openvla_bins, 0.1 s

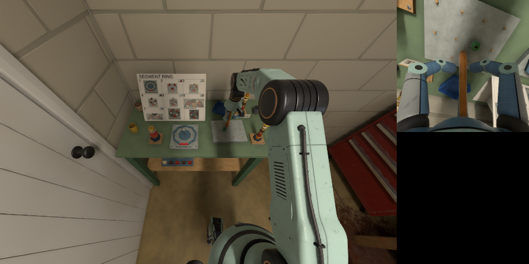R 190 -89 809, 0 57 82, -98 -15 10, 28, tips 0 -22 132, 19 11 133, -19 11 133. Base. Camera 713, 0 -58 -82

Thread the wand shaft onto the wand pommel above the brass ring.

128 128 128 128 128 128 34 128 130 128 126 127 128 130 127 128 128 128 128
